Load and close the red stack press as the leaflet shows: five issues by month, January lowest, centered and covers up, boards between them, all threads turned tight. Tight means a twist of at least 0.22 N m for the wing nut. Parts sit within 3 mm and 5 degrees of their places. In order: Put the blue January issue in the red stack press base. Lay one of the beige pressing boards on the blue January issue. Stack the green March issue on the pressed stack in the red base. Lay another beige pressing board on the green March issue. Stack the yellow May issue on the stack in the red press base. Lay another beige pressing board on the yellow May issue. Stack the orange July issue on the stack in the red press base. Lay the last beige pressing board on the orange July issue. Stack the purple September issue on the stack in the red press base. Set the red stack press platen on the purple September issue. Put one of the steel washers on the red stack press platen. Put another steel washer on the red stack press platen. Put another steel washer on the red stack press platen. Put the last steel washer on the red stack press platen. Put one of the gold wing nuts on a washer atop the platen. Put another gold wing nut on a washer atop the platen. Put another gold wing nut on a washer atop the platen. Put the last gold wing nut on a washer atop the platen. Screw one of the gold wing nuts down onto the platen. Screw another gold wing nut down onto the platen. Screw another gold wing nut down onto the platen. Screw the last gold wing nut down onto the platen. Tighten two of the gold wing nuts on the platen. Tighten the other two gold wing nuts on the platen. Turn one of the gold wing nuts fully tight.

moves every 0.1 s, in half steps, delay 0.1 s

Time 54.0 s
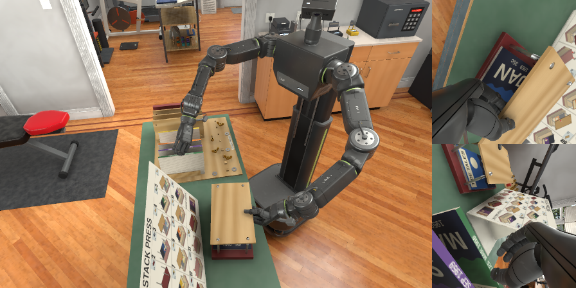C542 R462686446451587489517497402018t512524605i518555606m503555605r489555602l477557591e500631543 L525699379403489523513401507001t513468604i518455605m503456605r490458602l477459592e625653418

hold
hold
R501504504 L502506503
R501510504501500502500 L502518503
R501522504e506512487 L502532503501500497500
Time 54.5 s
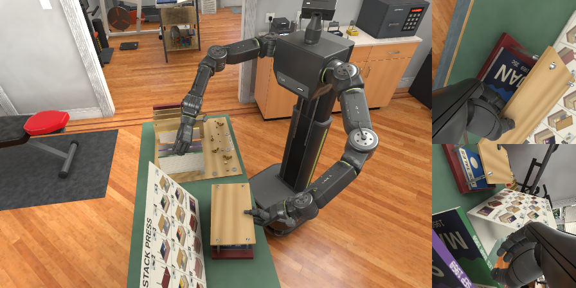C542 R462687446451587489517497402018t512524605i518555606m503555605r489555602l477557591e501631543 L525700379403489523513401507001t513468604i518455605m503456605r490458602l477459592e625654418

R501532504e508516490 L501542504t500480491i498513494m501504498r500502499
R501540504 L501540504t500493498i499505499m500501500r500501500
R502542503 L501530504499498496500t500501500i501500500m500499500r500499500l500499500
R503536505 L501516504500498486500t500501500i501499500r500498500l500498500
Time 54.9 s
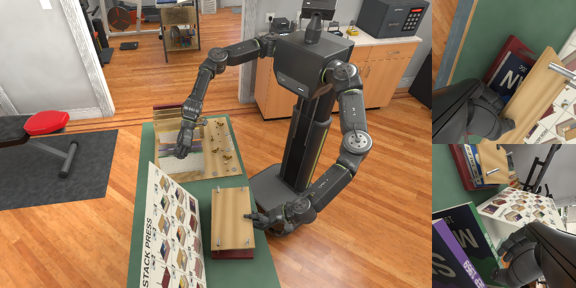C542 R461692446451586489517497402018t512524605i518555606m503555605r489555602l477557591e501633542 L525707379403491523511401507002t513469604i517454606m503455605r489457602l477459592e622657420

R503524505t500504500i500496500m500498500r500498500l500498500 L498504504501498476500t500501500i501498500m500498500r500497500l500497500
Rt500506500i500494500m500496500r500496500l500496500 L498498504499498462500t500501500i500497500m500497500r500497500l500497500
Ri500494500 L498496504500498452500t500505500i500493500m500493500r500493500l500493500
R502500503t500505500i500494500m500496501r500496500l500496500 L499496503501498447500t500507500i500489500m500488500r500491500l500484500
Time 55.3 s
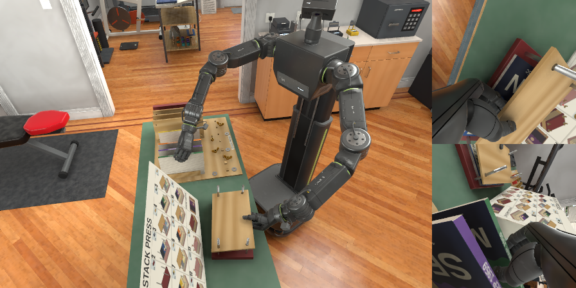C542 R461697446451586489517498402011t513528605i518551606m503552605r489552602l477554591e502636541 L525709379403506522496400507007t513471604i518451606m503452605r490454602l477456592e620654419

Rt500505500i500494500m500496501r500496500l500496500 L499500503500496445500i500492500m500491500r500491500l499488500
Rt500500499i500498499m500495500r500496500 L501504502499496443500m500496500l500494500
Rt500500499m500494499r500496500l500496500 L503506501500496445500i499500499r500495499l500497500
R502496506t501509498i499494498m500498499r500493500l500493500 L508508502500496452500i499502499
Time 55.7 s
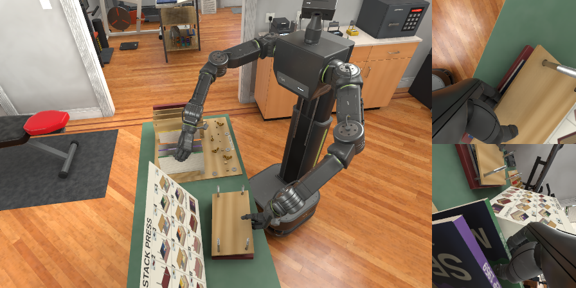C542 R461697446451586489517497402007t512529605i518548606m503548606r489548602l477550591e502636541 L525711379409536520464407506023t513478604i518442606m503443605r489444602l477443592e612646418

R503490505t502521493i499489497m500497498r500493500l500493500 L512508504500498464500r500499500
R503474505t504531486i498484494m500495497r501497499 L520510506499498477500l500499499
R502456503t504533483i498482492m500493496r502494497 L525510505l500500499
R502434503t504532484r502493497 L530508506r500501500e513494494
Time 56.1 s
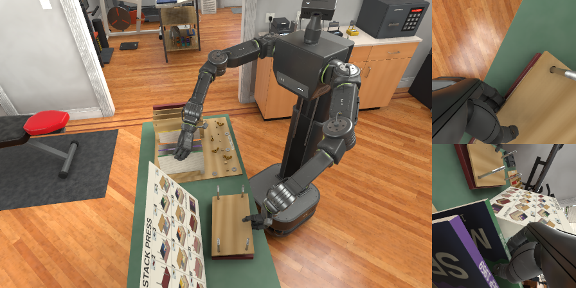C542 R461695446451586489518498402004t512530605i515546606m503547605r489547603l477543591e502636541 L528713378418554519446416506022t513478604i517443605m503443605r489442602l477441592e604643420

R505414504r501494497 L532506505e516496492
R505394504t504531485m501494497 L529504505r500501500e514496493
R503382505 L522500505
R501376504e504440507
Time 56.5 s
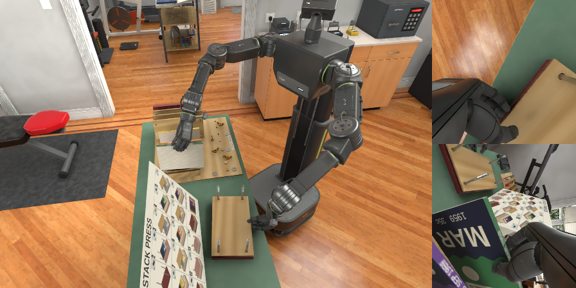C542 R462680446451586489517497402003t514531605i520546606m503546605r489545602l477542591e500629543 L532715378418554518446416506022t513478604i517443605m503443605r489443602l477441591e608642418

R502376503
R502396503
R503422505 L502498503
R502454503t501530485i496481491r501496498
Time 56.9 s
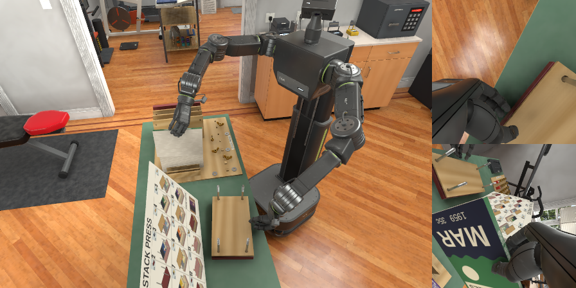C542 R462661446451586489517497402003t514531605i520546606m503546605r489545602l477542591e501618544 L533715379418555518445416506022t513478604i517444605m503443605r489443602l477441591e610641418

hold
hold
hold
hold
R510494505498504494500m501495498 L507494507499500510500
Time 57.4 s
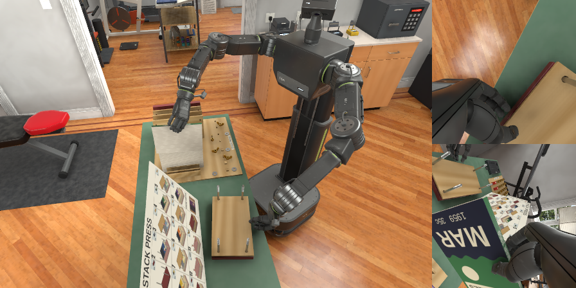C542 R461657446451586489517498402003t514531605i520546606m503546605r490546602l477542591e501616544 L533715378418555519445416506022t513478604i517444605m503443605r489443602l477441591e610641418

R520488506497510485500 L511488510501498521500
R537480505495522470500 L520482513502494539500
R551474505494530458500 L528474517503492556500
R561470506493538449500 L532458520500492569500
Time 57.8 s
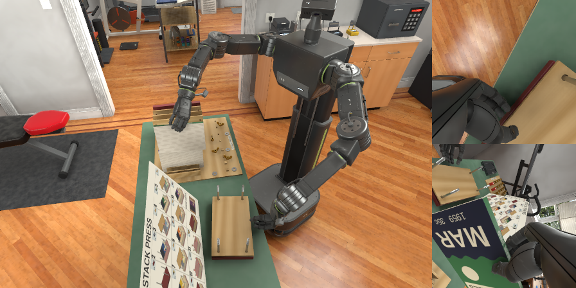C542 R464656446457590490512495401003t514531605i520546606m504547605r490546602l477542591e501615545 L534714379413546518454411504022t513478604i517444605m503443605r489443602l477441591e616641416

R564468506493542445500e506476498 L531442518494496575500
R559468507492544441500e506478501 L525418517485504576500
R553472508492544441500t500530484i496480490m500496498e503484505 L518400517474512574500
R548476507492542441500e502490506 L510386522464520569500
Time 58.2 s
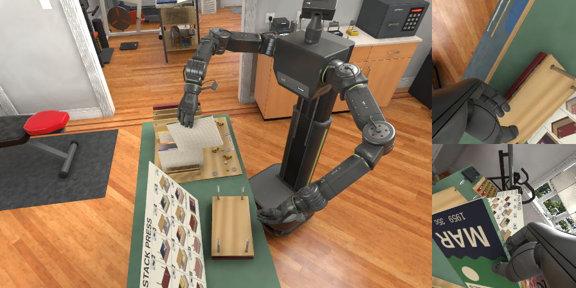C542 R476651446486599493485491402003t514531605i520546606m504547605r490546602l477542591e502611545 L539704382401506515494400505022t513478604i517444605m503443605r489443602l477441591e637645416

R543480508492542441500 L502380532453528564500t500501500i500499500m500499500r500499500l500499500
R543480508492544441500 L496382548445532555500
R542480509492544441500 L488386563438536548500
R542480509492544441500 L484390575434538541500m500499500r500499500
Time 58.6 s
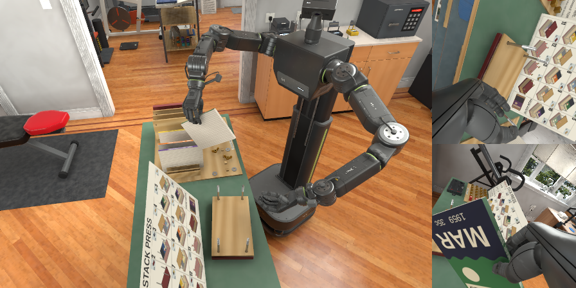C542 R485648447518597487458496409003t513531605i519547606m504547605r490546602l477542591e502609548 L539684388408476532533409526023t513479604i517443605m503443605r489442602l477440591e648649419

R542482509492544441500 L480392580431538538500t500501500i500499500r500499500l500499500
R544482509492542441500 L479394581433536537500m500499500
R544484509491542442500 L480402575438534533500
R545486504493540445500e495494522 L484420563451528527500
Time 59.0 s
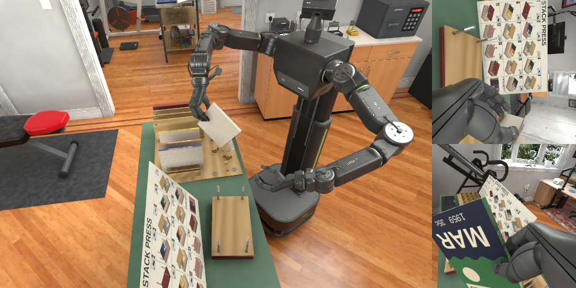C542 R493644447546585474437511423003t513531605i519547606m504547605r490546602l477542591e500609551 L537666401424475560559435547025t513480604i517442605m503442605r489441602l477440591e651649420

R547492498494536451500e499492513 L489442545463522520500
R550500484495526463500e506490494 L494466528479512511500
R550506474496516476500e509496480
R544510472
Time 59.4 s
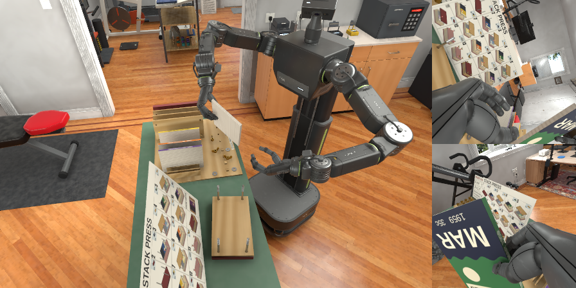C542 R501642446561568459427528438003t513531605i519547606m504547605r490546602l477542591e500607554 L535655410436483575573456552025t513480604i517442605m503442605r489441602l477439591e649648419

R531510478499504496500t501529485i497479489m500496499
R518506488
hold
hold
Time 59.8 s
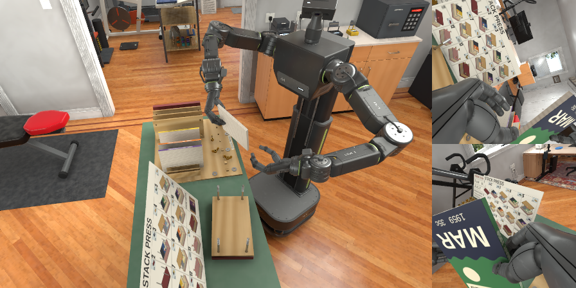C542 R507644440563564456426531440003t513531605i518546606m504547605r490546602l477542591e501606550 L535654410437483576574457552025t513480604i517442605m503442605r489441602l477439591e649648419

hold
hold
hold
hold
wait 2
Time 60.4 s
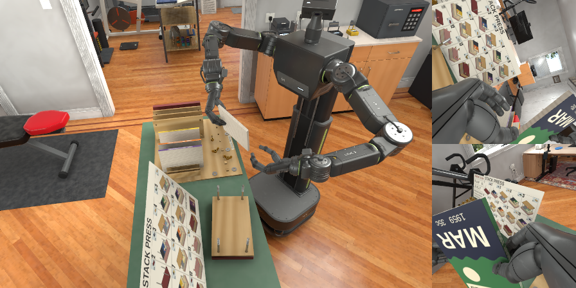C542 R507644440563564456426531440003t513531605i518546606m504547606r490546602l477542591e501606550 L535654410437483576574457552025t513480604i517442605m503442605r489441602l477439591e649648419

hold
L498494508496500501500
L495490515491498501500
L489484524488496500500
L483480533487496502500
L476482537
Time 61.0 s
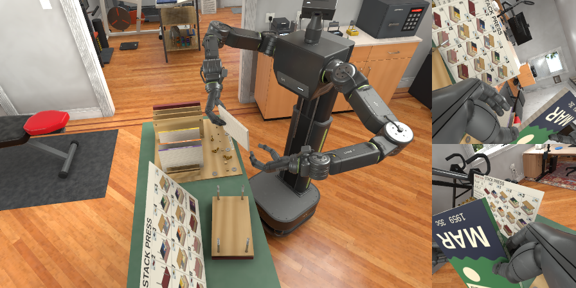C542 R507644440563564456426531440003t513531605i518546606m504547606r490546602l477542591e501606550 L534653412436486576574459554025t513480604i517442605m503442605r489441602l477439591e649648419

L470484541494498502500t500497500i500501500m500502500r500503500l500503500
Rt500529486m500497499r501495497 L466488543t500495500i500504500m500504500r500505500l500505500e476492492
L465490545m500504500r500505500
L474494536t500496500i500504500m500505500r500505500l500505500
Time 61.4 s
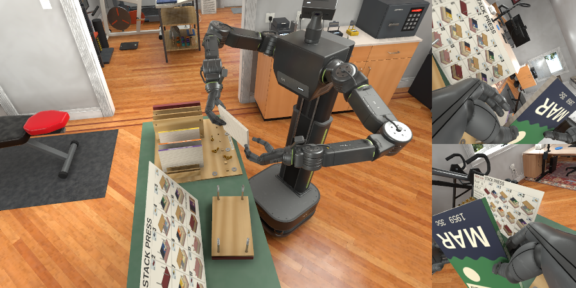C542 R507644440563564456426531440003t513531605i518546606m504547606r490546602l477542591e501606550 L529651418435488575573462557022t513478604i517443605m503443605r489444602l477442591e647647418

Ri498479489r500496498 L481494526t500496500i500504500m500505500r500505500l500504500
L491496515t500496500i500504500m500505500r500505500l500504500
Lt500496500i500504500m500505500r500505500l500504500
Lt500496500i500504500m500505500r500506500l500504500
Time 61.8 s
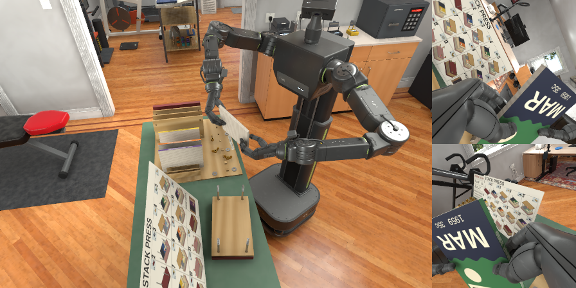C542 R507644440563564456426531440003t512531605i517546606m504547606r490546601l477542591e501606550 L525650423435488575573462557011t513473604i517448605m503449605r489450602l477447591e645646417

Lt500496500i500504500m500505500r500506500l500504500
Lt499500500i500504500m501500500r500500499l500504500
Li500504500l500504500
Lt500497499i500502500m500501499r500501499l500504500
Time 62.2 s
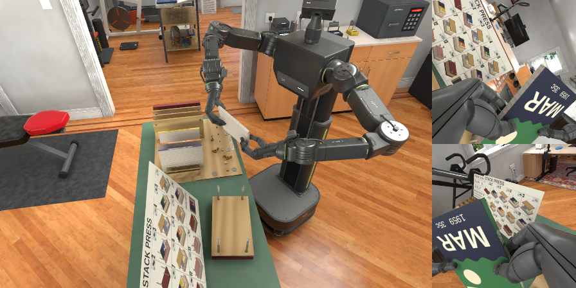C542 R507644440563564456426531440003t512531605i517546606m504547606r489546601l477542591e501606550 L525650423435488575573462557007t513472605i517452605m503453606r489454603l477452591e644646417

Lt501485495i500505498m500505498r500501500l500504500
Lt503475490i499510495m500508497r501502499
Lt504468484i499514493m500509496r501504499l500501500
Lt504470485l501501500
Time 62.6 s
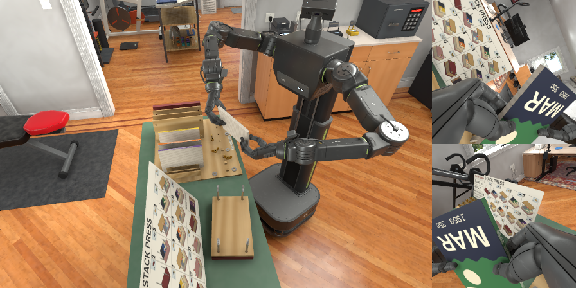C542 R507644440563564456426531440003t512531605i517547606m504547606r489546601l477542591e501606550 L525650423435488575573462557004t513470605i518453605m504454605r489453602l477455592e644646417

Ri499477488r501497499 Lt503471486r500503499l501502499
Rt500515494i500488495m500498499r500499499 Li500515493r500504499
Rt499500500i500499500m500499500r499500500
Rt500499500i499501500m500501500r500501500l500501500 Ll501501500
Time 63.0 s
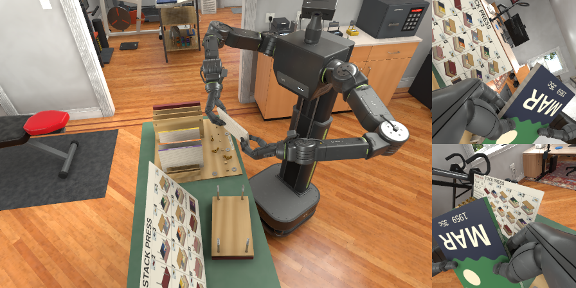C542 R507644440563564456426532440004t513531605i517547606m504547606r490546601l477542591e501606550 L525650423435488575573463557003t513469604i518453605m503454605r489455602l477456591e644646417

Rt500499500i499501500m500502500r500502500l500502500
Rt500499500i500502500m500503500r500502500l500503500
Rt500498500i500502500m500503500r500503500l500504500
Rt500492500i500508499m500507500r500508500l500511500
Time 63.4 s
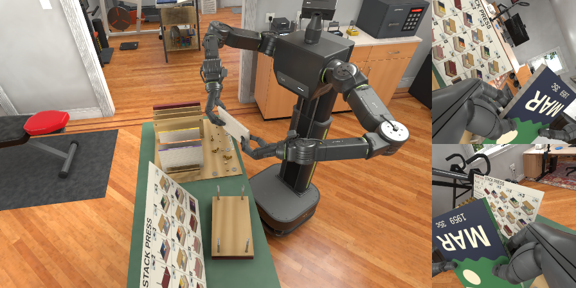C542 R507644440563564456426531440008t513529605i517550606m504549606r489548601l477544591e501606550 L525650423435488575573462557003t514471605i524455605m503455605r489455602l478456592e644646417

Rt500493500i500507499r500509500
Rt500495499i501505499m500505499 Lt502470485i493514493r501504498
Rm500502499l500506500
Ri501500500r501500501 Li493515492
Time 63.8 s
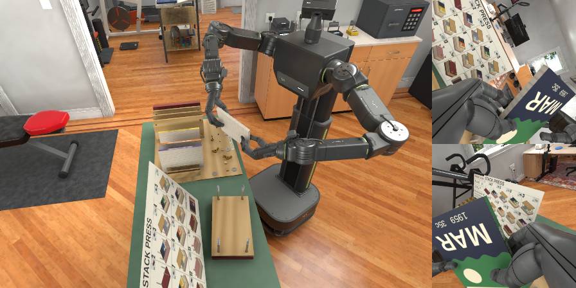C542 R507644440563564456426531440022t512522605i517557605m504556606r489557602l477554591e501606550 L525650423435489575573462557003t514471605i523455604m503455605r489455602l478456592e644646417

hold
Rt500501500
Li497516493r500501499l499500500
hold
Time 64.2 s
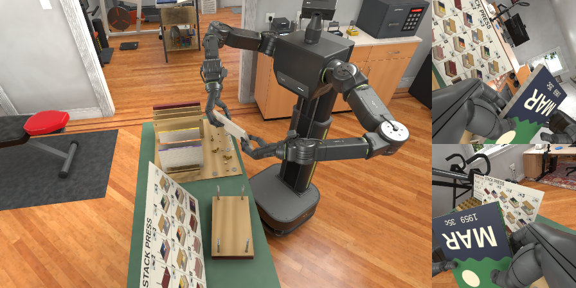C542 R507644440563564456426531440022t513522604i518557605m504557605r490557602l477558591e501606550 L525650423435489575573462557003t514470605i519453605m503455604r490457601l478457592e644646417

R501498504
R495492508 L502498503i496517491l500501500
R487484513 L504498499
R473476525499498503500 L511504491503498498500
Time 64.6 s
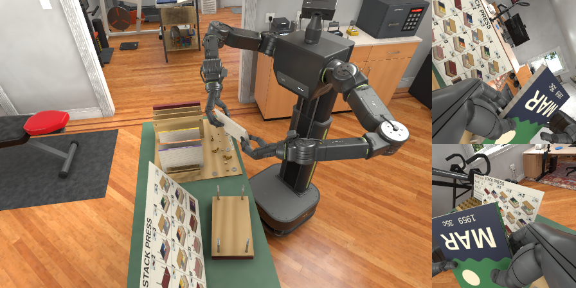C542 R507644441563564456426531440021t513523604i518557605m504557605r490557602l477558591e501606550 L525650423435489575573462557003t514470605i520453605m503455604r490456601l477457592e644646417

R460474538501492509500 L515512479508494495500i499516493r500501500
R447486554503484522500t500502500i500498500r500497500l500497500 L518526465518488491500
R436504570505472537500t501506499i500496499m500498500r500499500l500500501 L518540450530482483500
R429524585508460552500t501511497i500493498m500497499e482512553 L517552441539478479500
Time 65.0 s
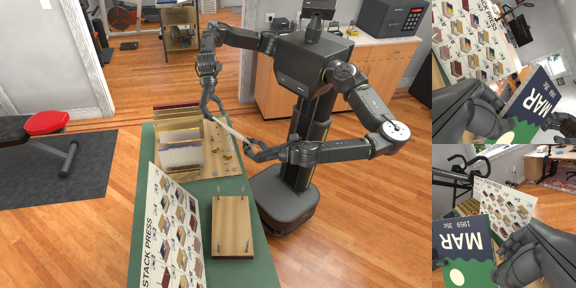C542 R501641446561568459427528437021t513523604i518556605m504557605r490556603l477558591e500607555 L527652419433487573570458557003t514469604i516452605m502455604r490457601l478458592e646646418

R425538597509452561500t500499500i499500500m500499500l500501500e481514558 L516558437544474476500
R422546604510448567500t499496501i500502500l500499500e482516564 L514562438547472474500t501473486m502508496
R421552606513446571500i500503501m500500501r500499500e483520566 L514564438549470473500
R421552606513446571500t500499500i500500501l500499500e487522571 L515564435547470474500
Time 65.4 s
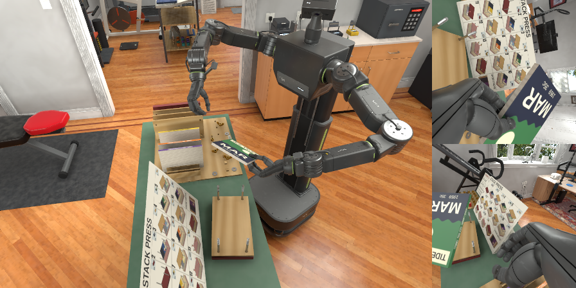C542 R488647461543587476439509421015t513527603i517554605m504555605r490556603l477557592e496609565 L529662408421481558555435553003t514468604i516452606m503455604r490457601l478458592e648645418

R423554605513446571500t501506499i500497500m500499500e489522571 L515566435545470473500i501518492m500507497
R424554607513446571500t500501500i500500499l500499500 L518568436543472474500
R424556607513446571500t500499501i500500499 L519570438543474474500
R425556609513446571500t500498501i500499500r500499500l500499500 L517568439541474475500t500474487i503517493r500501500
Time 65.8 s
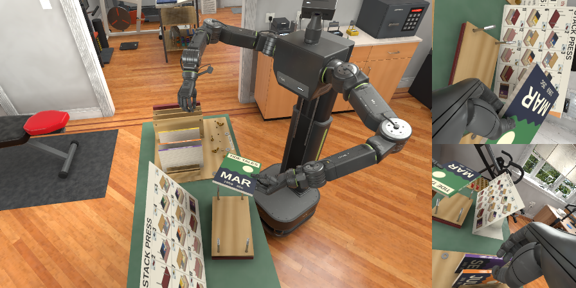C542 R473657480508599492467495406013t513528603i518553605m504554605r490555602l477556592e494613579 L531674395410481538535415539002t514468604i513452605m504454605r490457601l478458592e646643417

R425558609513448571500t500504499i500496500m500498499e504536583 L516566440540474477500
R430558601512452566500t500499500i500501501m499500500e509532580 L514556448535478480500
R440558587510458556500t500499500i500501500m500499500e510532567 L513542461526484485500
R456558564507468541500e507530543 L508526476518490491500
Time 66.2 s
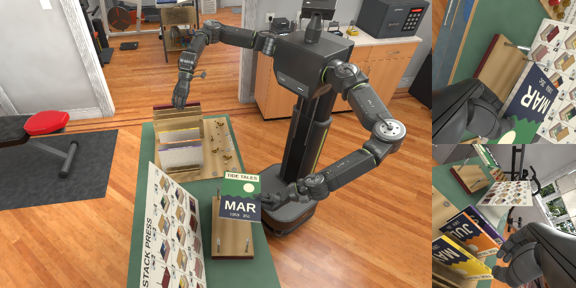C542 R459667498468595495500495400012t513528604i518551605m503553605r490554602l477556592e495619594 L533686384403487521518404521002t514468604i513452605m503454605r490457601l478458592e642644416

R474558541505480526500 L505514490508494495500t499474487i503518492m501508496r500502499
R488554522502490513500
R497552509
R501544504
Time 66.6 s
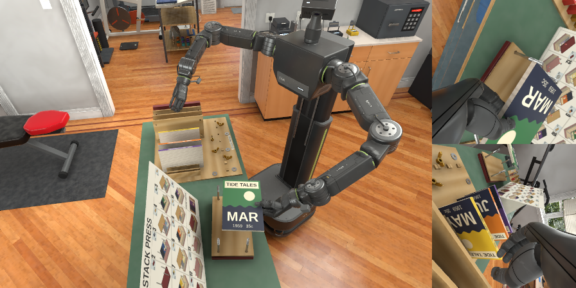C542 R452677507452587492516500401015t513526604i518553605m504553605r490554602l477555592e496623600 L534690380402490515512402514003t514468604i516452605m504454605r489457601l478458592e640644416

R503534501
R503520501 Lm499507497
R503510501
hold
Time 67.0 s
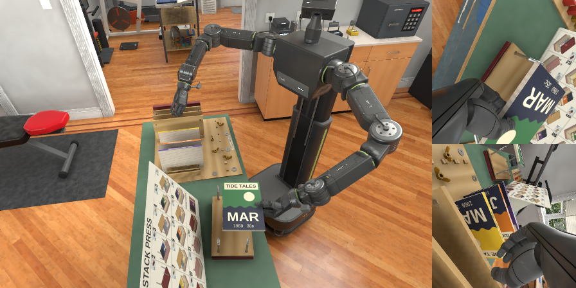C542 R452683507451587492516500401015t513526604i518553605m504553605r490554602l477555592e496626600 L534690380402490515512402514003t513469604i517452605m505454605r489457601l478458592e640644416

hold
R502498503 Lm501508496r501503499
hold
R502500503
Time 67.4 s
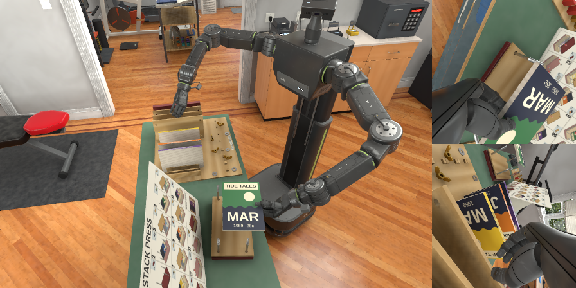C542 R452684507451587492516500401015t513526604i518553605m504553605r490554602l477555592e496626600 L534690380402490515512402515003t513469604i517452605m504454605r489456602l478458592e640644416

R502506503 L501504502
R502516503501500502500 L501514502
R503530501 L504530502496498498500
R503540501 L504546502495498496500
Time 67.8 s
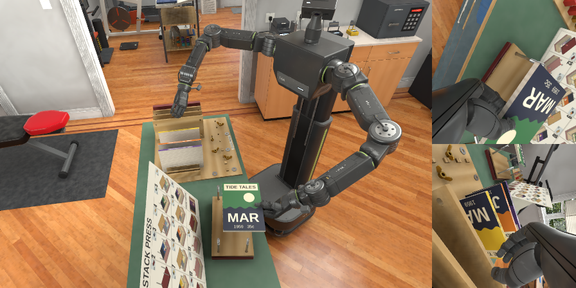C542 R452685507451587492516500401015t513526604i518553605m504553605r490554602l477555592e496627600 L534691380402490515512402515003t513469604i517452605m505454605r490456602l478458592e639644416

R503546501 L502562503497500492500
R502544503e497512488 L502574503498500489500
R502536503 L501578502498500487500
R502524503t500502500i500499500m500498500r500497500l500497500 L501576502500498486500t498480491i499513494m500506497
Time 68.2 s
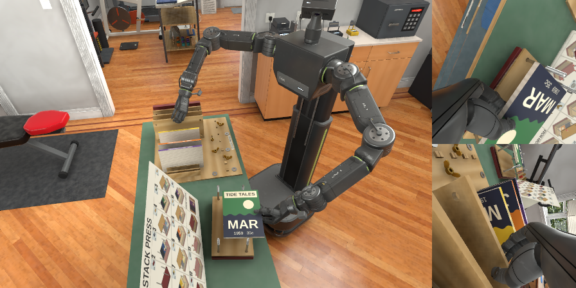C542 R452693507450587493516501401015t513526604i518553605m504553605r490554602l477555592e495629598 L534703380401495515507402517003t513469604i517452605m505454605r490456602l478458592e637649417

R501512502t500504500i500497500m500496500r500494500l500494500 L499562503500500488500t499493498i500505498m500502499r500501500
Rm500496500 L502544503499500491500t500501500i500499500m500499500r500499500l500499500
Rt500504500i500497500m500495500r500494500l500494500 L502526503498500494500t500501500i501498500m500498500r500498500l500498500
Rt500503500i500496500m500495500r500494500l500494500 L502514503t500501499i500498500m500498500r500497500l500497500
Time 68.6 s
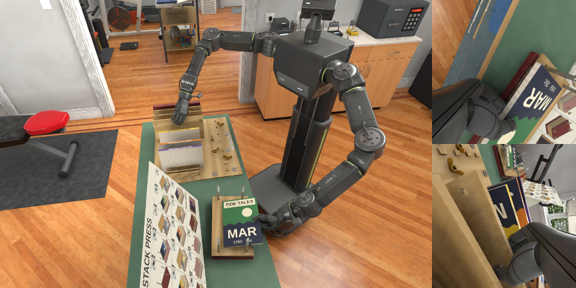C542 R452696507450587493516501401008t513529604i518551605m504549605r490549603l477550592e495630597 L534713380401502515501401517006t514471605i517451605m505453605r490456602l478458591e632653418

Rt500503500m500495500r500494500l500494500 Lt500501499i500498500m500497500r500497500l500497500
Rt500499500i500496500m500495500r500499499 L499500503502498499500t500505500i500495500m500494500r500493500l499493500
R503496501i500496500m499500500 L498498501502498496500t499510500i500488500m500489500r500491500l500486500
R501492502i500496501m500501500 L498496501505500492500t499510500i501487499m499490500r500487500l499485500
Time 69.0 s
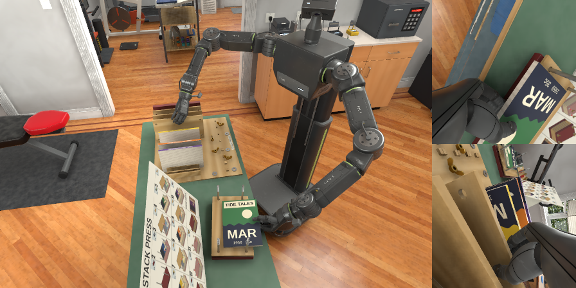C542 R452695507450587493516501401005t513529605i518546605m504545606r490545603l476544592e495630597 L534715380401503514499401517014t514474604i517446605m505448605r490451602l477452591e631654418

R502478503i500496500 L498498501508500483500t499507500i501489499r500491500
R502460503t501512496i500496497m501495498r500499500l500498500 L497498502511498473500i501498500r500494500l500494500
R504436502t502523491i499490494m500492496r500498499 L496498501516496466500i500503500r500497500l500497500e449454491
R503414501t503530485i499487492m500490495r500497499 L496500501517496460500i500504501
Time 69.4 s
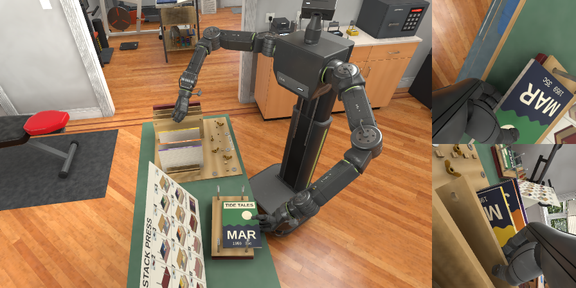C542 R452691507450587493516501401002t513530604i518545605m504545605r490545602l476543592e495629598 L534715380402513514488401512032t513482604i518435605m504440605r490440602l477438592e628650417

R501394502t503528487i499486493 L500502500518496462500i500503500
R501382502t503526487 L507504503516496466500
R503374501i498485493r500497499e507456507 L523502509510498475500
R504376502t502524488i502483492e507456503 L538500514505498485500
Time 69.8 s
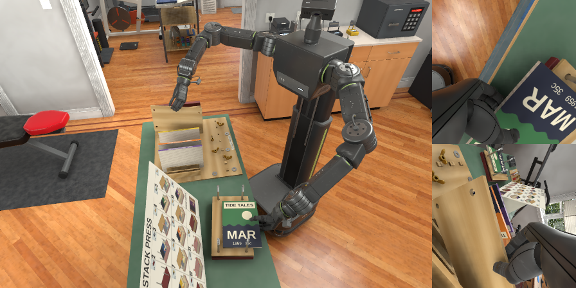C542 R452674507450587492516501401000t514533603i514547605m502543605r490543601l476542592e496624601 L534717380406532514468405501030t513482604i518439605m504440605r490438602l477437592e620644416

R504396502i503481491e505460497 L543500515
R504422502t499523489e503476498 L536498512
R503454501e501486494 L523498509
hold
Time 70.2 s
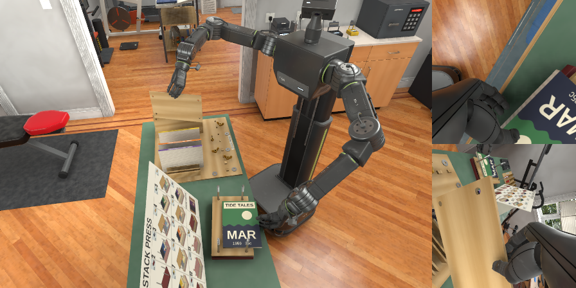C542 R452657507450586492516501401000t515533603i516547605m502543605r490541601l476542592e497617602 L540717382408536514463407500030t513482604i518440605m504440605r490438602l477437592e624640415

hold
R501498502t498523489
hold
hold
